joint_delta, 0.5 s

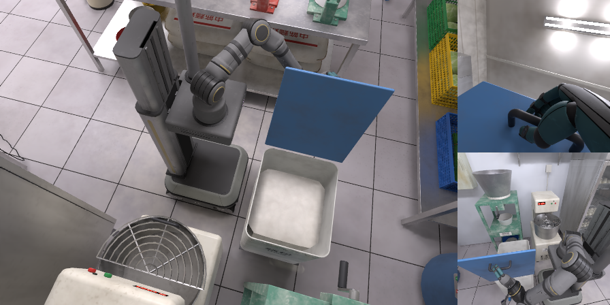R joints -65 63 -36 96 88 -103 -37, 520 119 1026, 60 -79 12, 0 15 99, 14, tips 12 25 104, 18 54 105, 4 51 103. Torso joints 509. Camera 294 -597 1840, -10 41 -91, 97 26 1

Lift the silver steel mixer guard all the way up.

R423400494480548539383566t500465500i500535500m499539502 T501
